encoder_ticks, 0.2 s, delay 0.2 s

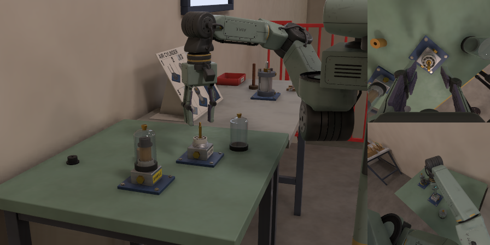R joints 65 112 -62 125 -56 98 -69, 552 32 125, 0 0 -100, -68 -73 0, 51. Torso joints 580. Base. Camera 41 1046 434, 47 -84 -28, -88 -48 -2
2791,3325,1343,3468,1416,3165,1259,51,580,0,0,2048

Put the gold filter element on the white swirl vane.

2707,3384,1333,3320,1437,3207,1221,50,580,0,0,2048
